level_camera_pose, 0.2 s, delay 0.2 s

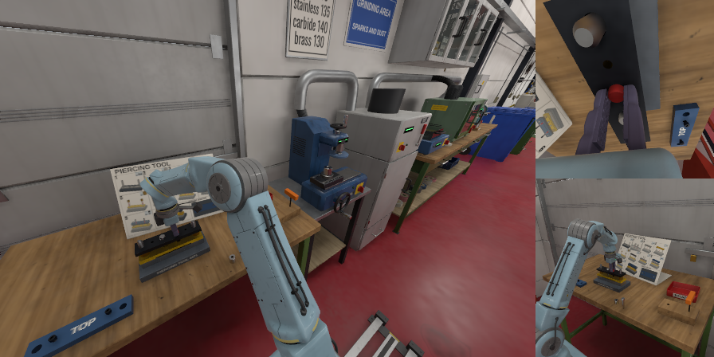R -331 472 472, -1 100 1, 56 1 -83, 16. Base. Camera 585, 0 48 88, 100 0 0
R417618368499600501556501417016 B500500500

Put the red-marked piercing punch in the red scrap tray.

R417604368499600501556501417000
